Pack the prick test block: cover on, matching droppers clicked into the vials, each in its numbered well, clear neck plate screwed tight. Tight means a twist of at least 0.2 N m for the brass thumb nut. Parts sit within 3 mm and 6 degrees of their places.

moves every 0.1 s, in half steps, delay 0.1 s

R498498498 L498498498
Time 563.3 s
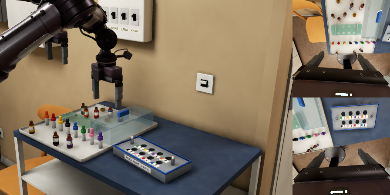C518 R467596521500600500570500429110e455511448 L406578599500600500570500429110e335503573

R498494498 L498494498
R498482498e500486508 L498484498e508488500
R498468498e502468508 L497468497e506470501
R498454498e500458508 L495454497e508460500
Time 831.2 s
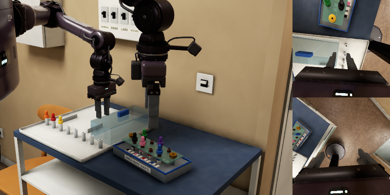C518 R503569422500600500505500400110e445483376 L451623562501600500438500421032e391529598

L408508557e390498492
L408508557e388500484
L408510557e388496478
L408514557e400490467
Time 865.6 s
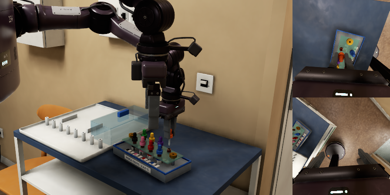C518 R503569422500600500505500400110e445483376 L522626520500600500438500421020e459527549

L496514499
L498530498
L498538500
L498538500
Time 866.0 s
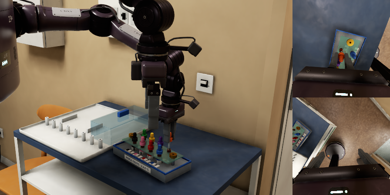C518 R503569422500600500505500400110e445483376 L522633520500600500438500421020e460530548

L496536501
L496528501
L496522501
L496518499
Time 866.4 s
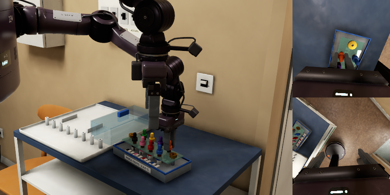C518 R503569422500600500505500400110e445482376 L522638520500600500438500421020e460534546

hold
hold
L496508501
L496500501
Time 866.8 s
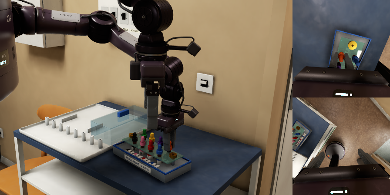C518 R503569422500600500505500400110e445483376 L522638520500600500438500421020e460534545

L496496499
L494492499
L494490501
hold
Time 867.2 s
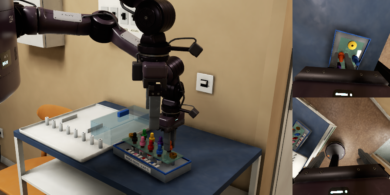C518 R503570422500600500505500400110e445483376 L522638520500600500438500421020e460534547

hold
hold
L496496501
L496498501500500500512
hold
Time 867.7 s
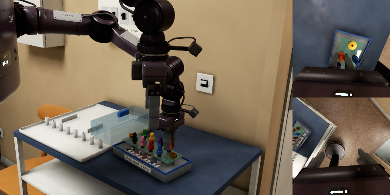C518 R503569422500600500505500400110e445482376 L522638520500600500438500421020e460534546

hold
hold
hold
hold
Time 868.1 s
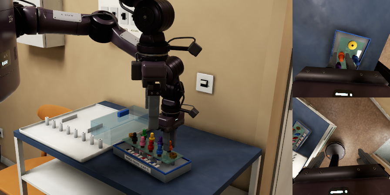C518 R503569422500600500505500400110e445483376 L522637520500600500438500421032e460534546

hold
hold
L496480499
L496462501500500500504
L495456503500502500500
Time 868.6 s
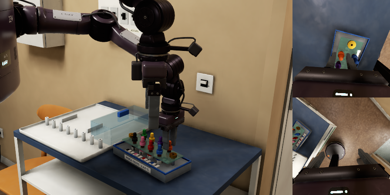C518 R503569422500600500505500400110e445483376 L522634520500600500438500421032e460532548

L493460504500506500500
L489464513500516500500
L481466525500528500500
L472470539500534502500
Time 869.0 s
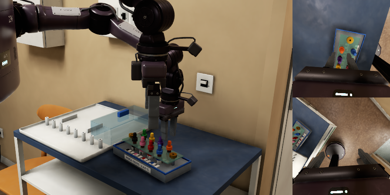C518 R503569422500600500505500400110e445483376 L520626523500600500429500430036e458526553

L464474551500536502500e480468539
L461478556500536500500
L460480558500536500500
L457484563500536500500
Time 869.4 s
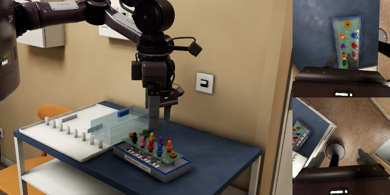C518 R503569422500600500505500400110e445482376 L511620536500600500411500455036e451520564

L457488565500536500500
L455490563500536500500
L455490563500538500500e457498546
L455492565500538500500e458504542
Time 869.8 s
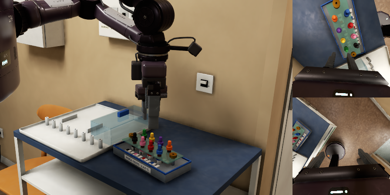C518 R503569422500600500505500400110e445482376 L502618550500600500402500482036e441517576

L454494568500536502500e457500538
L453496566500536500500e456498534
L455498563500536500500e456506532
L457500565500536500500e456514530
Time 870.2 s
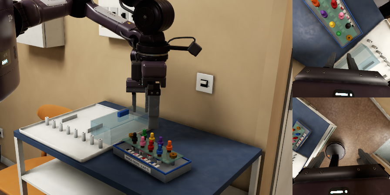C518 R503569422500600500505500400110e445482376 L492618565500600500401500510036e429517586

L457500563500538500500
L457502563502538500500
L458504559502536500500
L459506556500536500500e459520519
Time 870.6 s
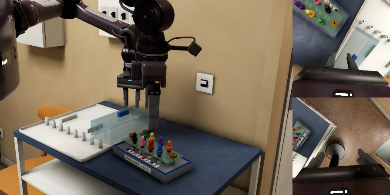C518 R503569423500600500505500400110e445482376 L484619578500600500406500534036e417519592

Re509508502 L463508553500536500500e464518514
L465512547500534502500
L475512534502530500500
L482512522502522500500
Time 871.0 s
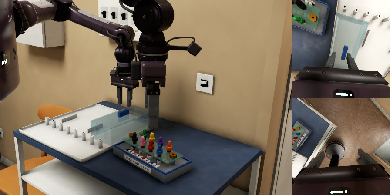C518 R503569423500600500505500400110e445483376 L477622588500600500418500557036e409522595

L488510511500516500500e497512503
L493506506500510500500
L494506501500506500500
L498502498500504500500
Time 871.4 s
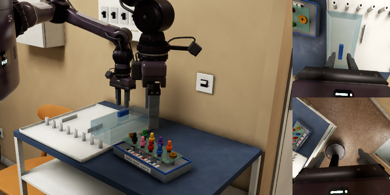C518 R503569422500600500505500400110e445483376 L476624590500600500424500564036e408524595

L498500498500504500500
hold
hold
L497498497
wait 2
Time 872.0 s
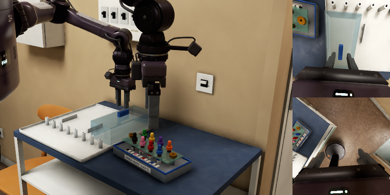C518 R503569423500600500505500400110e445483376 L476624590500600500425500566036e408524595

hold
L499498496
L501498494
hold
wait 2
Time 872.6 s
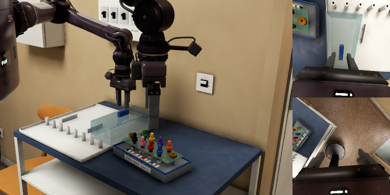C518 R503569422500600500505500400110e445483376 L476624590500600500425500566036e409524595

L498510500
L500524500502498500500
L502532500
L502532498500498500500
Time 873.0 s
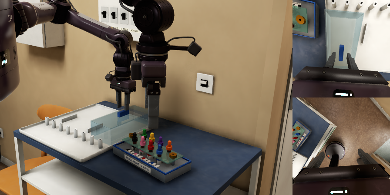C518 R503569423500600500505500400110e445483376 L476628590500600500424500565036e411525595

L500524498
L498512498
hold
hold
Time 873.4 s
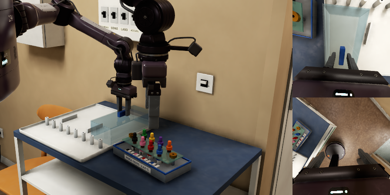C518 R503569423500600500505500400110e445483376 L477633590499600500424500565036e412526594

L498498498
L498498498500500500464
hold
hold
hold
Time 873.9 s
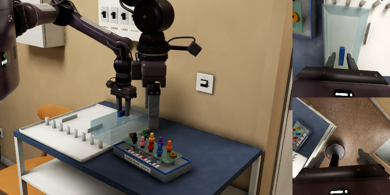C518 R503569423500600500505500400110e445483376 L477633590499600500424500565036e412526594

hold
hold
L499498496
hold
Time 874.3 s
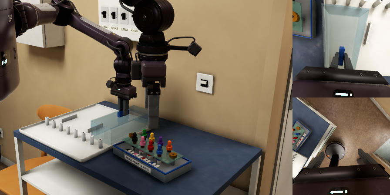C518 R503569423500600500505500400110e445483376 L477633590499600500424500565016e412526594

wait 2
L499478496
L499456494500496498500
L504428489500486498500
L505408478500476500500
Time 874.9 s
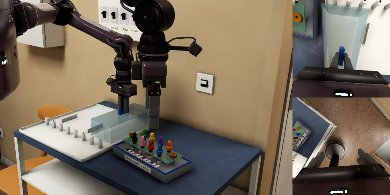C518 R503569423500600500505500400110e445483376 L477627590500600500422500563016e409525595

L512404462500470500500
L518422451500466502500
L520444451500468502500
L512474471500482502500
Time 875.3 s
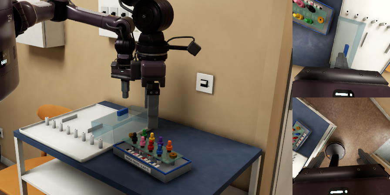C518 R503569422500600500505500400110e445483376 L481609581501600500410501543000e411521594

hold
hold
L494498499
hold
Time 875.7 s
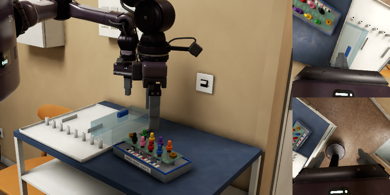C518 R503569423500600500505500400110e445483376 L482607580500600500408500538000e412521594

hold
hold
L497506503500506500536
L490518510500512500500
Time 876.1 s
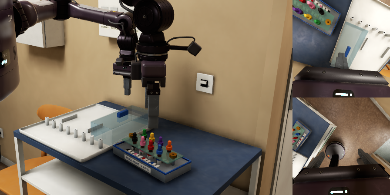C518 R503569422500600500505500400110e445483376 L482608580500600500408500540000e412521594

L482536522500518500500
L478552531500522500500
L478552530500522500500
L481544525500518498500
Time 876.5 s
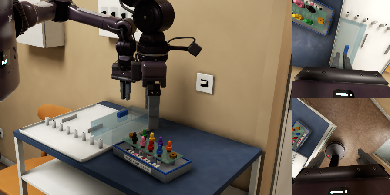C518 R503569423500600500505500400110e445483376 L478617585499600500415499552026e409524595

L487530517502512498500
L490520510502508500500
L495512503500506500500
L496506501500506500500
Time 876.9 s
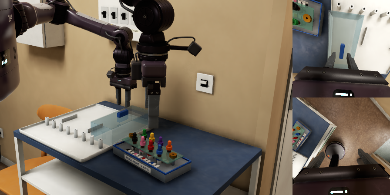C518 R503569422500600500505500400110e445483376 L476624589500600500420500560036e408525595

L498502498
L498502498
hold
hold
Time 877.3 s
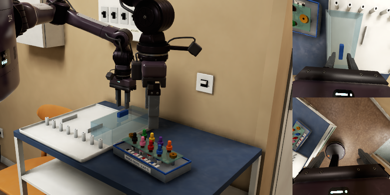C518 R503569422500600500505500400110e445483376 L476625589500600500421500561036e408526595

hold
L498512498
L498526498500500498500
L498530498
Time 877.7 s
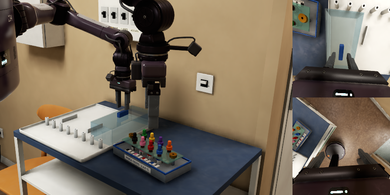C518 R503569422500600500505500400110e445483376 L476628589500600500421500561036e409526595

L500528500
L500522498
L497512497
L498504498
